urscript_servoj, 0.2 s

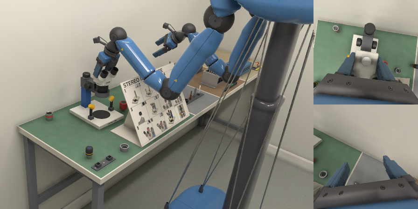R joints -10 5 125 0 -80 150, 579 -124 279, 75 14 -64, 47 -80 38, 94. L joints 14 18 112 7 -107 168, 576 313 246, 42 -2 -91, -3 -100 0, 58. Torso joints 740. Base. Camera -456 1371 857, 49 -74 -46, -80 -59 11
servoj([-0.1778, 0.0887, 2.1856, 0.0072, -1.4010, 2.6207]) # right
rq_move(0) # right
servoj([0.2445, 0.3179, 1.9623, 0.1222, -1.8596, 2.9275]) # left
rq_move(98) # left
set_torso([0.740])
set_base([0.000, 0.000, 0.0000])

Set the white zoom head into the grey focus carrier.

servoj([-0.1764, 0.0857, 2.1893, 0.0085, -1.4006, 2.6200]) # right
servoj([0.2424, 0.2882, 1.9430, 0.1187, -1.8118, 2.9225]) # left
rq_move(125) # left
set_base([0.000, 0.000, -0.0003])
